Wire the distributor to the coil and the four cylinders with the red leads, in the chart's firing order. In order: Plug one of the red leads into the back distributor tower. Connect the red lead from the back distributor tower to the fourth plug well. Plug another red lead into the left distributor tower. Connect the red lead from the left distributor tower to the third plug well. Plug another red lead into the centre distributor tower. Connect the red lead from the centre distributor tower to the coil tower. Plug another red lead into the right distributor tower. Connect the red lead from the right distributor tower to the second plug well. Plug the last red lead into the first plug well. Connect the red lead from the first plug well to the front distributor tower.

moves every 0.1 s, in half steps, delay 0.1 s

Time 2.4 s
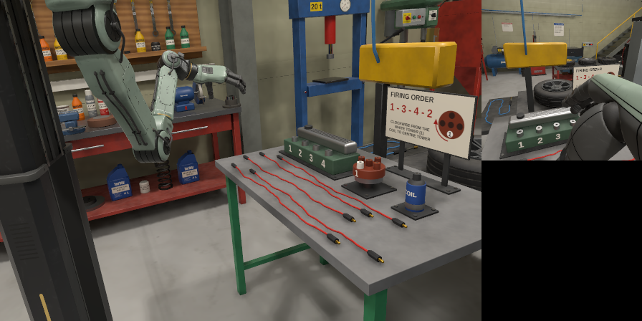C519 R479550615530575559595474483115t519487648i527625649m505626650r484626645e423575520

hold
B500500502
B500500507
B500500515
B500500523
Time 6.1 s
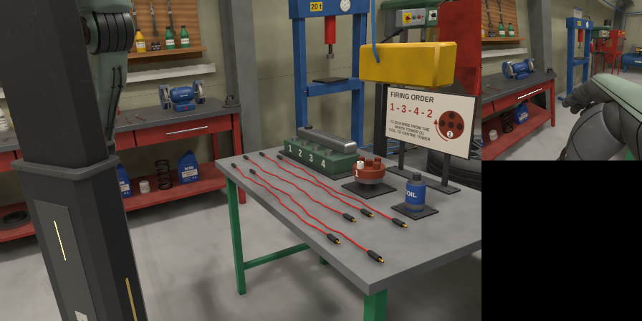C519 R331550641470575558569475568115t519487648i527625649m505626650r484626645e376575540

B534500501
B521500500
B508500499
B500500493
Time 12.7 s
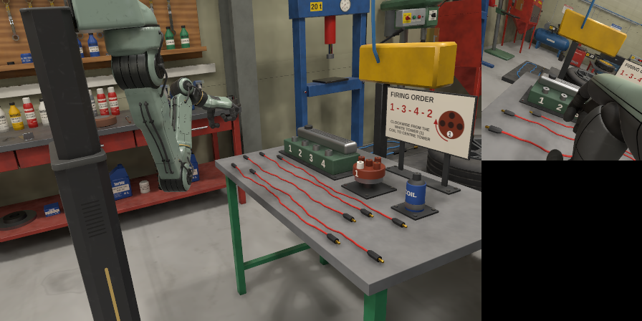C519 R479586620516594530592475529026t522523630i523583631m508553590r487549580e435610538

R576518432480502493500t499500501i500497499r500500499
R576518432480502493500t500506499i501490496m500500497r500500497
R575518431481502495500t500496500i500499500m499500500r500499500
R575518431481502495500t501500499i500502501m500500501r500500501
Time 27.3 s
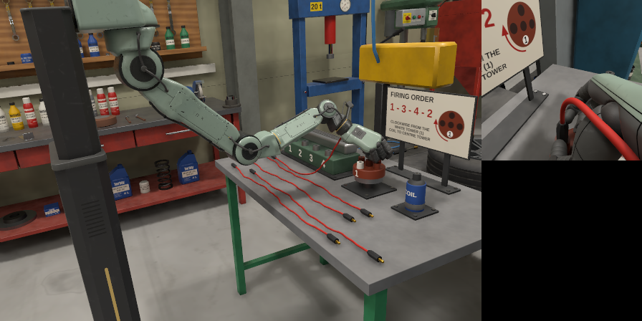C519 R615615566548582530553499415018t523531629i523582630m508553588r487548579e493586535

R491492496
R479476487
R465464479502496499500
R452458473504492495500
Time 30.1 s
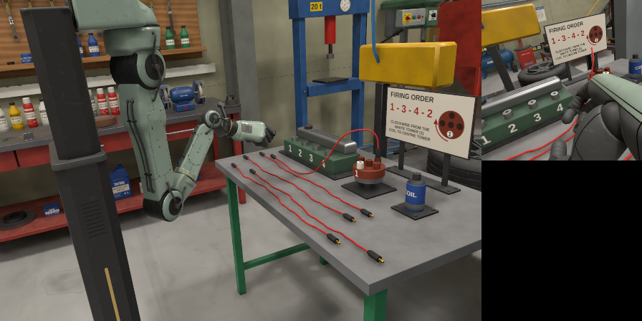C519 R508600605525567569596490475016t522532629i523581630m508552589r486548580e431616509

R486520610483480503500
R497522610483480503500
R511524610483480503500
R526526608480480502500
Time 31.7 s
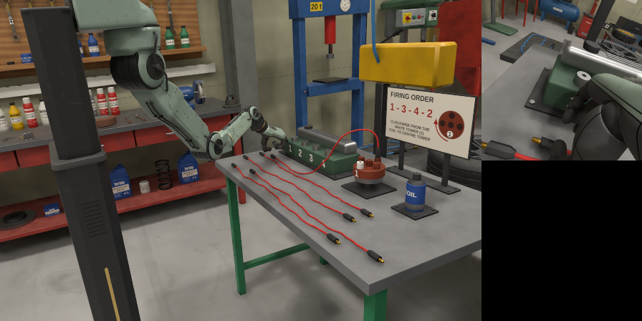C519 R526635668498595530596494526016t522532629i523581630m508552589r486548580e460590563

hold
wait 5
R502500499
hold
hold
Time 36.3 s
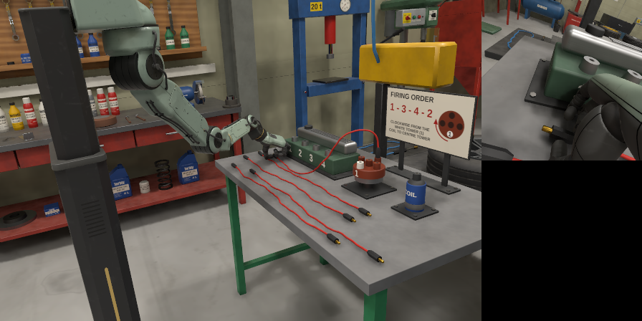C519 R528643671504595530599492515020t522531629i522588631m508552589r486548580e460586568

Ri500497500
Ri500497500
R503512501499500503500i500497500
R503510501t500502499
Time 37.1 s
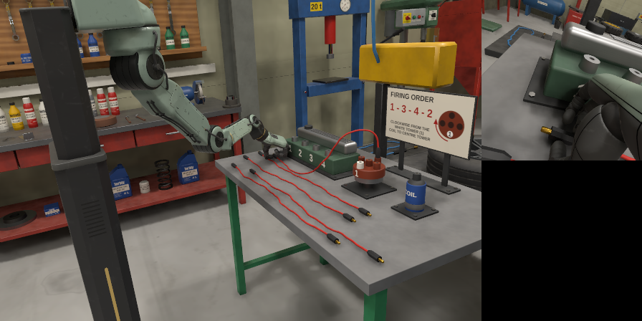C519 R529643671501595530599494515015t523532629i523579631m508552589r486548580e461585568

R503494501
R504496500t500502500
R507500500
R505504501
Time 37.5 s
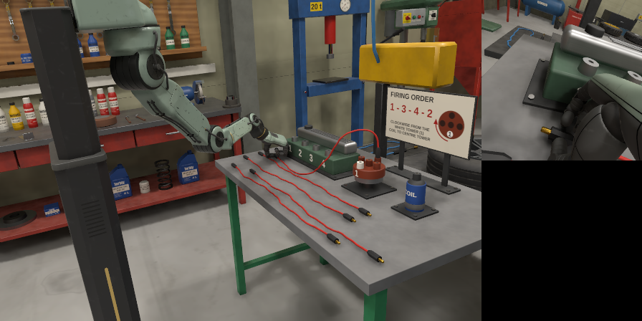C519 R530642671502595530599494515010t523535629i524576631m508552589r486548580e461585569

R505508501t500501499i500496499m500500499r500501499
R504514500t500501500i500501500m499500500r500501500
R503514501t499501500m500500501
R503510498i499504500m500500501r500500501
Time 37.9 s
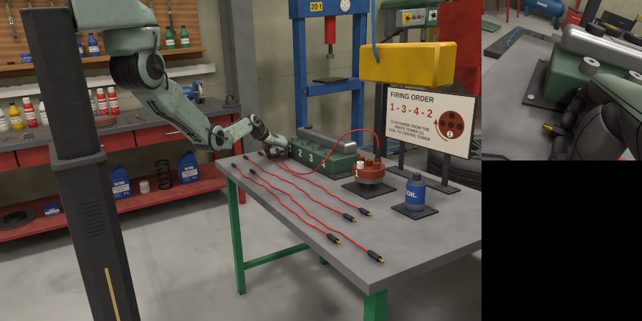C519 R530644671502595530599493515007t523536628i524573630m508552589r486549579e461584569

hold
Rt499501500i499504500
Ri499504501
Rt499502500i500501501
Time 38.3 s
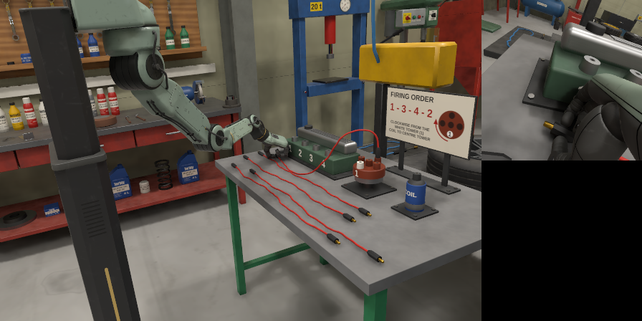C519 R530644671502595530599493515007t523537628i524574630m508552590r486549580e461584569

Rt499505500i500496501
hold
Rt500501500i501495500
Rt501510495i502491495m500500498r500500498
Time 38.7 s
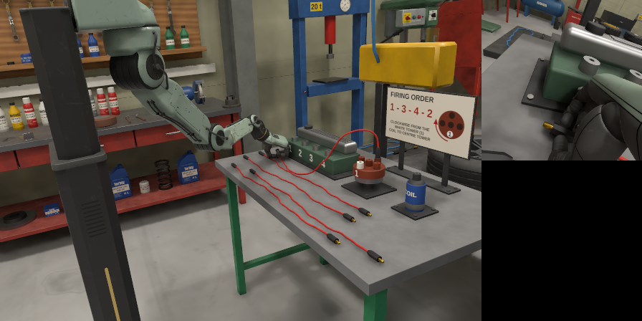C519 R531644671502595530599494515005t523538629i524571631m508552590r486549580e462584569

R500508500t502520490i504483489m500499496r500500496
R500504500t503528484i505477483
R501488497503496498500i505477485m500500496r500500496
R505466493506492494500t503525486m500500496r500500497
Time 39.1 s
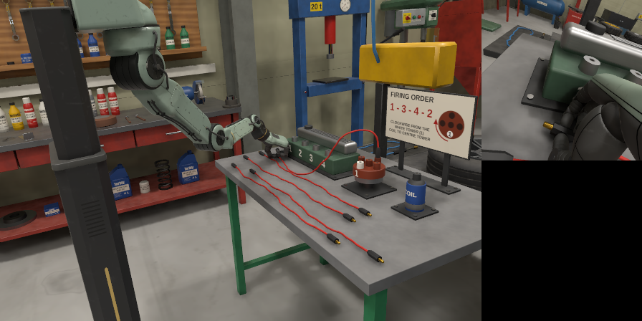C519 R531642671502595531598493516001t522541627i525570630m508552585r487549575e462585568

R506446490511486487500t503525486m500500496r500500497
R506436487517478481500t503523488i504479487m500500496r500501497
R507436484519476477500t504525486i505477485m500500496r500501497
R509436483517478474500t504525486m500500496r500501497
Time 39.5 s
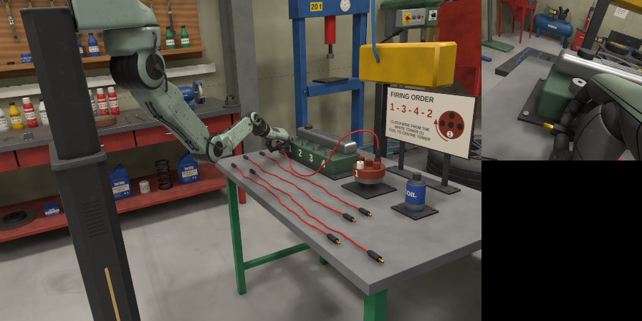C519 R533628668510590543592476529001t522541628i525570630m508552580r486550571e459594558

R509438483513478471500m500500497r500501497
R510440482512478470500m500501497r500501497
R514442480511480468500
R516446477509482467500
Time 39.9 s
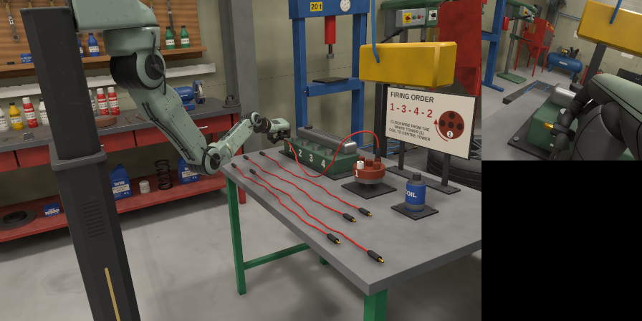C519 R535616665521583552581455539001t522541628i524570630m508553576r486551568e457601549

R520450474506484466500m500501499r500501499
R521456472504486467500
R525460467503486466500
R528464465499486463500
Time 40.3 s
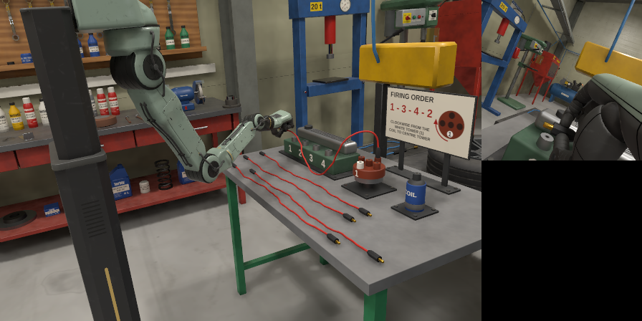C519 R541605658537573558558433546002t522541628i524570630m508554576r486552567e456604542

R531472461497488463500
R532476463496490465500
R530482464492492467500
R530486464490494467500
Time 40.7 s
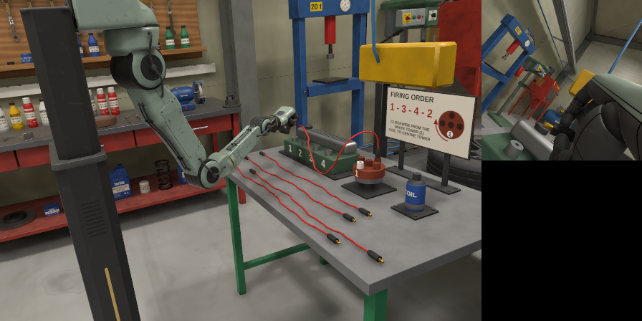C519 R548600651549565558539424552002t522541628i524570630m508554576r486552567e457606536

R530490464491494468500
R528494465489494469500
R528498465487496470500t503524487i505478486
R531500466485496470500t503521489i504480488
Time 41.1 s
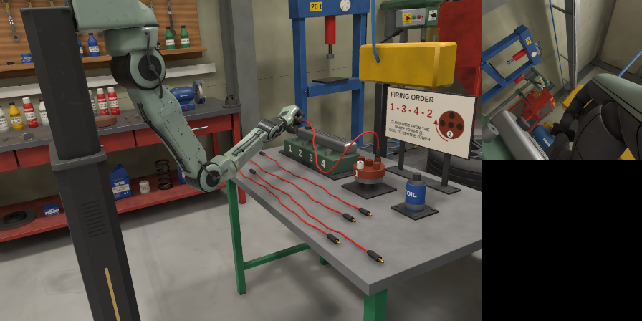C519 R556598642563556554516422561002t522541628i524570630m508554576r486552567e458607532

R531500466482496469500t502517491i503484490m500501498r500501498
R532500463479498468500t502513494i503487493
R533502462479498468500t501511495i499489494r500501499
R532502463477500469500t503512495m500500501r500500501
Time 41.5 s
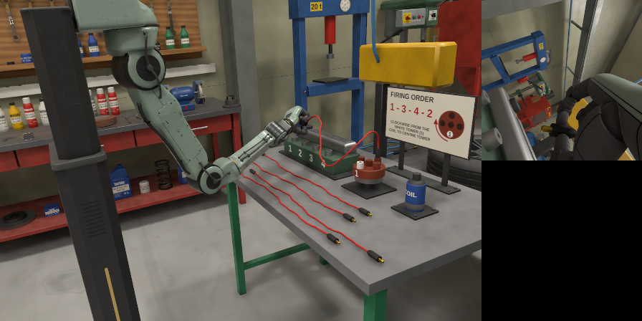C519 R562598635573548549499430571003t521541628i527570630m508555574r486552566e460608529

R532502463476502470500
R533502465474502471500
R533502465472502472500
R531502466471502475500
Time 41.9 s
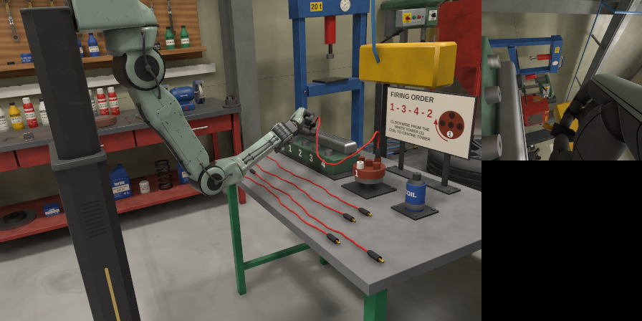C519 R570598627583539539486447583003t522540628i524570630m508555575r486553567e462607527

R531502466472504477500
R531502466472504477500
R531506466471506478500
R530514468469508479500
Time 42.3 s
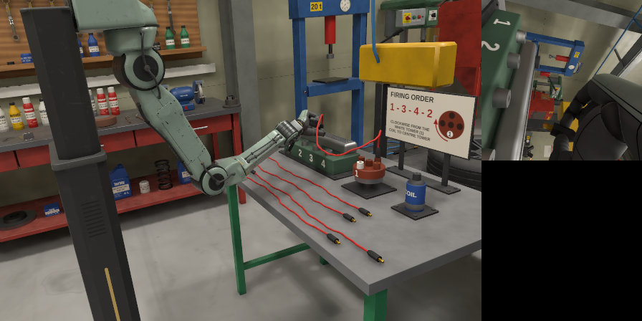C519 R577598618591531529481469593003t522540628i524570630m508555575r486553567e464607526

R525524476468506481500
R519536482469506483500
R515542489476506486500t502513494r500499501
R507540496487504494500t502512494
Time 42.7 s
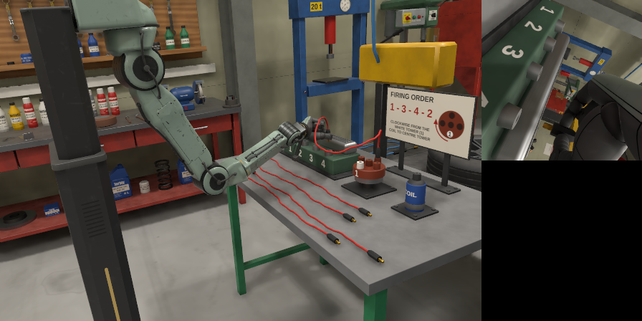C519 R582605614595523519483492598003t522540628i524570630m508555575r486552567e464607526

R503532498496502498500
R502518499
R500504500
Rt502513494
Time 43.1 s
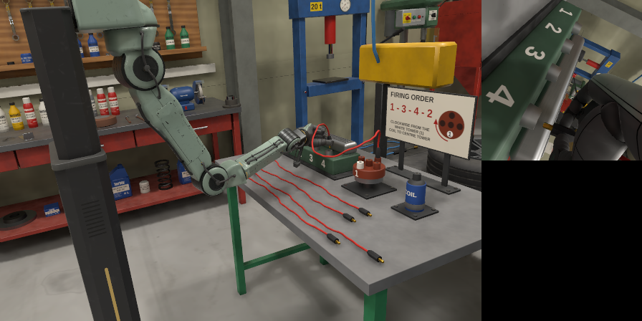C519 R583609614596523518483494598003t522540628i524570630m508555575r486552568e464607526

Rt502512494
hold
hold
hold
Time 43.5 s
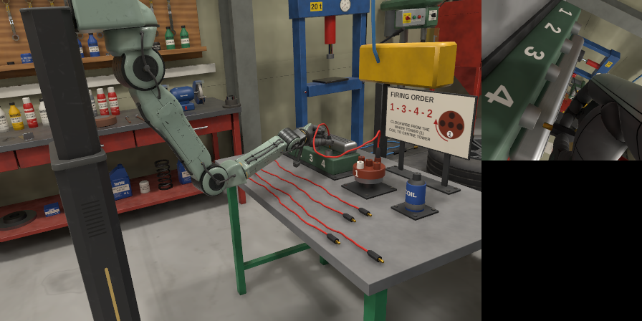C519 R583609614596523518483494598003t522540628i524570630m508555575r486552568e464607526

hold
hold
R498506501499500505500
R497514502497500511500
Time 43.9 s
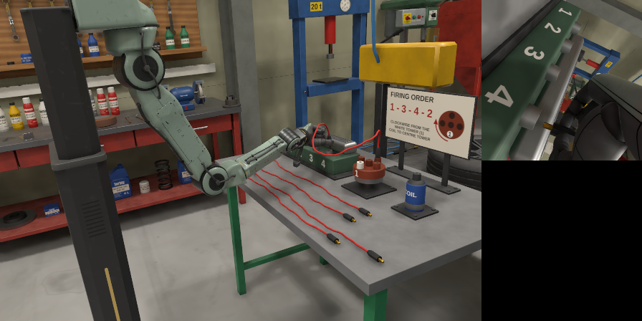C519 R582610614595524517483494598003t522540628i524570630m508555575r486552568e464607526

R498512501497500511500
R500508500
R500506500
R500508500
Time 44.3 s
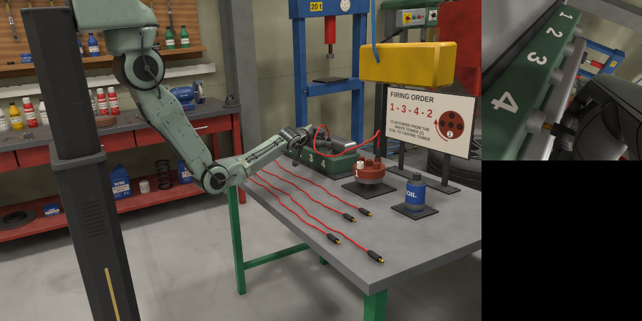C519 R582612614594529517484495599003t522540628i524570630m508555575r486552568e464607527

hold
hold
hold
R500508500
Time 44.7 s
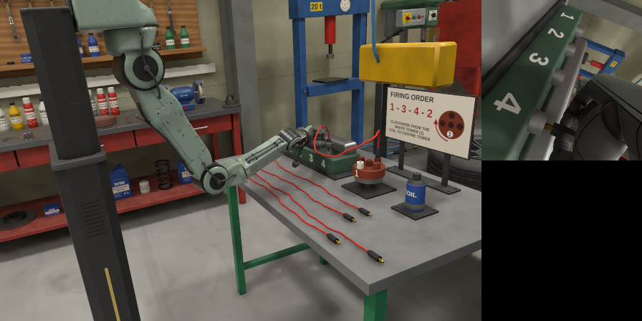C519 R582613614594529517484495599003t522540628i524570630m508555575r486552568e464607527

R501516497500498500500
R502522496498490501500t502513494i503487493
R502526496498480501500t503516493i503485492
R505524497498474501500t503518492i504482490
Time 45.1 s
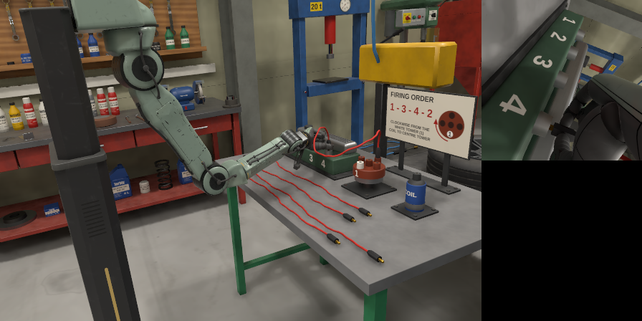C519 R582615614593528524476495597003t521541627i525571631m508555575r486552568e466606526

R504526495498468501500t504520490i504480488
R505524497498470501500t505522489i505478486
R505524497498496501500t505524487i505476485
R503524498498522501500
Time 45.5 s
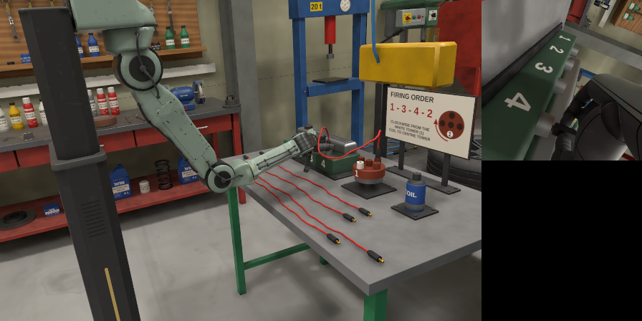C519 R582615614588529538463494593002t520542627i524571630m508555575r486552568e470605525

R502524499498530501500
R503524498498530501500
hold
R505522497497496499500
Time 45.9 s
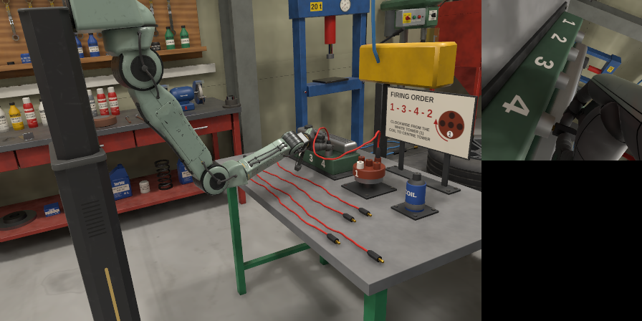C519 R582615614594529521481494598001t519542627i524571630m508555575r486552568e465607526

R504522495497480499500
R503516498497482499500
R500506500
R500502500498496501500
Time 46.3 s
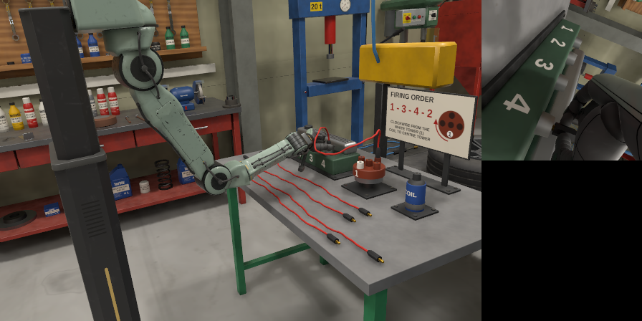C519 R582615614591529530471494595002t520542627i524571631m508555575r486552568e467606525

R501500502
R500502500
R502506499
R503508501
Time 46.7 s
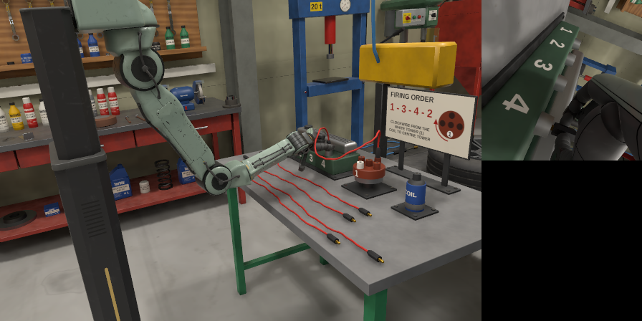C519 R582615614591529530470494595002t521542628i525571631m508555575r486552568e467606525

R502508499497500499500
hold
hold
hold
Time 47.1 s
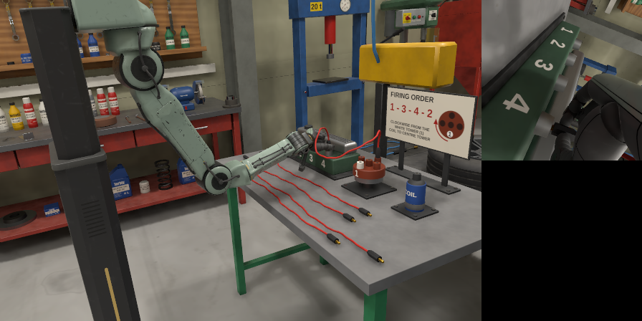C519 R582615614591529530470495595002t521542628i525571631m508555575r486552568e467606525

hold
R503518498497484502500
R505526497497468502500
R507528496497462502500
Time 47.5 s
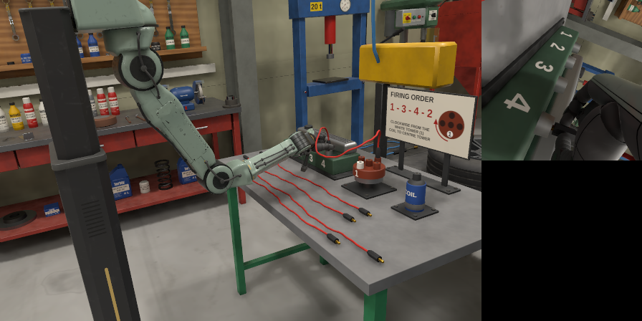C519 R582615614587529540459495591002t520542627i524571631m508555575r486552568e471604525

R507528496497468502500
R506524499497494499500
R504524500497522499500
R504524500498534501500
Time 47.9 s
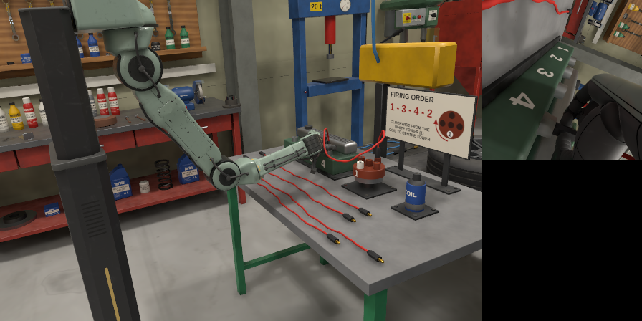C519 R582616614585529545455495589002t520542627i524571630m508555575r486552568e473604524

R504522500498532501500
R506522499497506499500
R505520497497482499500
R503510498497482499500
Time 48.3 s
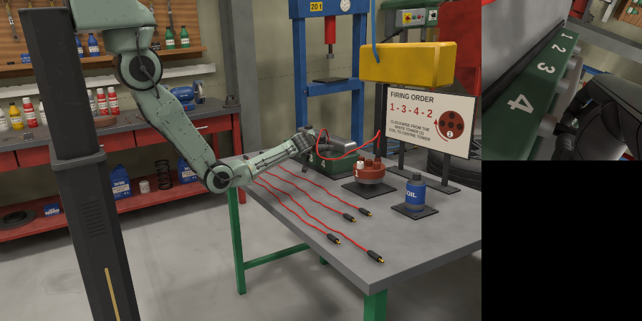C519 R582616614587530540460495592002t520542627i524571630m508555575r486552568e471605524

R501500502
R501498502497498499500
R501498502
R501500502
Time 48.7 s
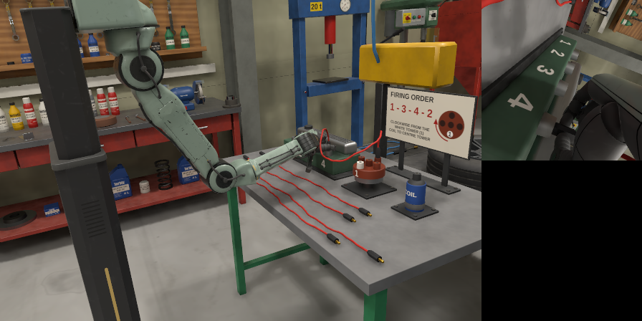C519 R582616614586530542457496590002t521542628i525571631m508555575r486552568e471604524

R503504501
hold
hold
Rt503518490i504481489
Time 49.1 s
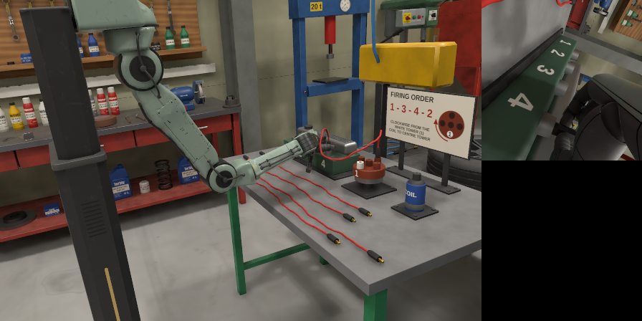C519 R582616614586530542457496590002t521542628i525571631m508555575r486552568e471604524

Rt501507497i501493497
R501504502t500499500i501500500
hold
R503504501i500501500
Rt501500500
Rt501498500i500502500
Rt501493500i499507499m500499504r500499503
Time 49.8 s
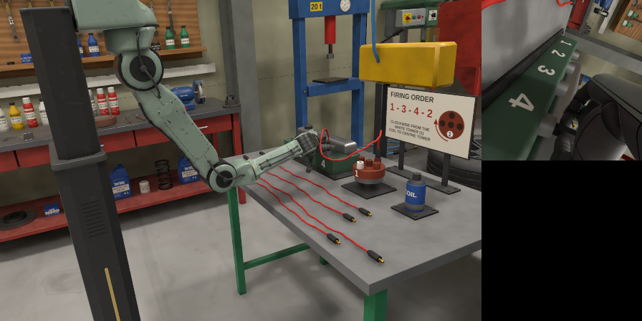C519 R582616614586530542457496590006t521539628i524574631m508555575r486552568e471604524

Rt501490502i499509499m500499507r500499506
Rt501493501i499507499m500499507r500499506
Rt500498501i499502500m500500507r500499507
Rm500500507r500499506
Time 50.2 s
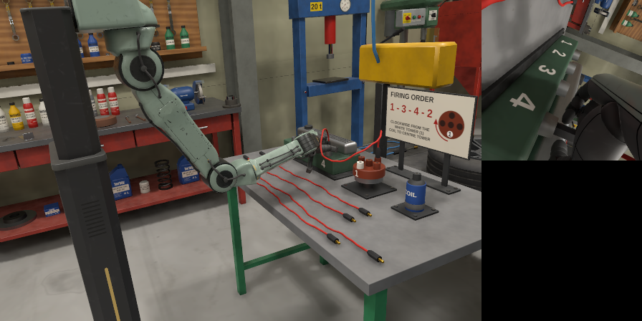C519 R582617614586530542457496590018t522531629i523582630m508553582r487550573e472604524

R497498499t500501500m500499506r500498505
R482488492
R465478483i500499500
R452466477498506508500m500500501
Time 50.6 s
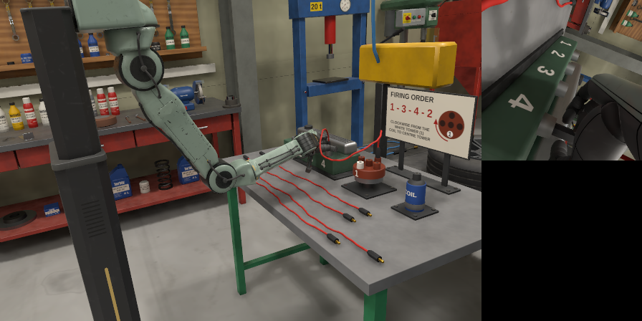C519 R579615613585530542457496590016t522532629i523581630m508552589r487548579e468606523

R442460472493514516500
R437460467492520521500
R435462464492522526500
R432464459493524527500
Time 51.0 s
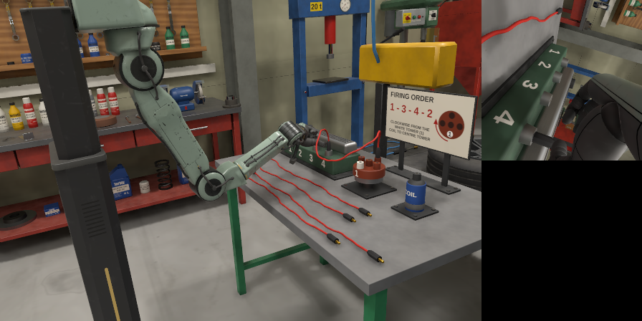C519 R566607606585543531467496594016t522532629i523581630m508552589r487548579e459610520

R430468455495526526500
R428470452495526526500
R428470447495528526500
R429472442497528527500
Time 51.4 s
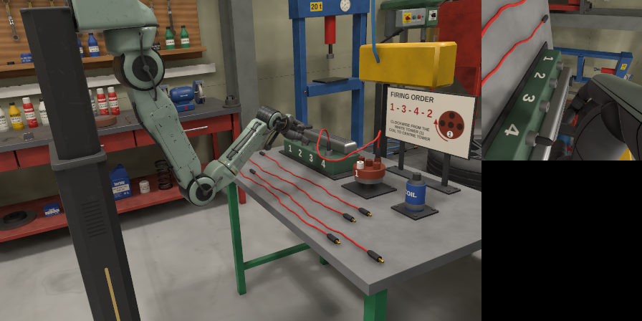C519 R550601595579560514486495599016t522532629i523581630m508552589r487548579e452612518

R431474434499528526500
R438476425498530524500
R446480416500530523500
R460488408502530520500
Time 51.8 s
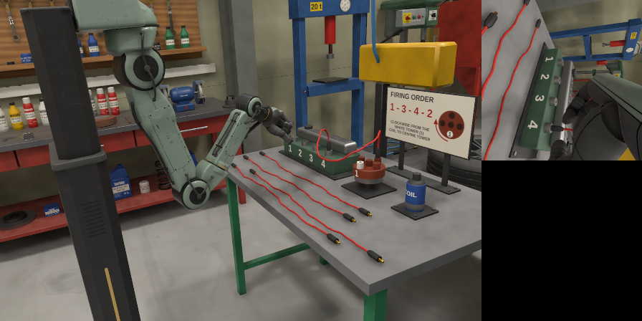C519 R535596579568573498509495599016t522532629i523581630m508552589r487548579e447614515

R476496400500530516500
R495504396501530513500
R513510395501532509500
R527516399500532507500
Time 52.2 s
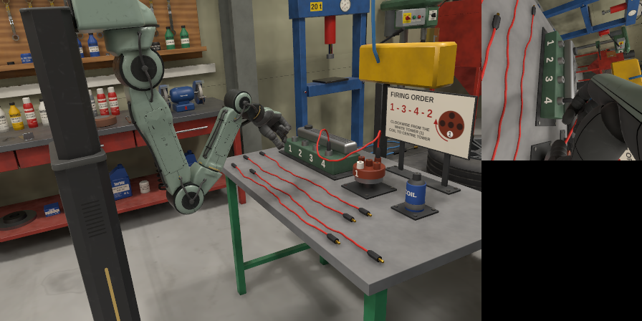C519 R531596557558580486531494595016t522532629i523581630m508552589r487548579e443615510

R538520403499530503500
R551526410499530498500
R562530415498530497500
R570532426496530493500
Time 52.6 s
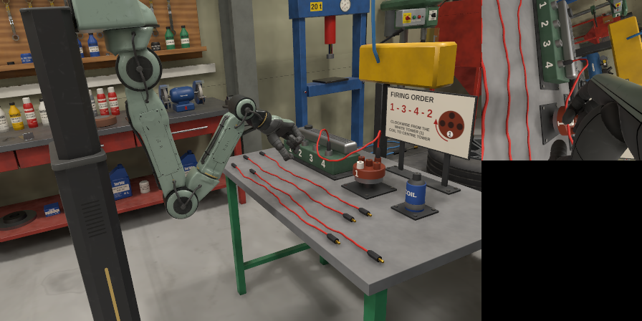C519 R540600536552581474551494586016t522532629i523581630m508552589r487548579e441616506

R579536437492530491500
R588538453490530487500
R597540469489530485500
R600542485489530485500
